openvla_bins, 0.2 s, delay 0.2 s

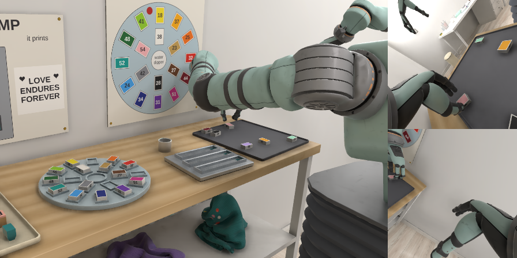R 425 -203 1302, -6 95 31, -54 -29 79, 81, tips 13 -10 103, 18 89 104, 3 90 105. L 120 -38 1289, -2 94 33, -90 13 -42, 26, tips 12 -20 105, 17 -58 106, 3 -59 105. Base. Camera 1199, 5 -95 -31

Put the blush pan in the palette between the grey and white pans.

128 128 128 128 128 128 255 128 128 128 128 128 128 128 128 128 128 128 128 128 128 128 83 128 128 128 128 128 128 128 128 128 128 128 128
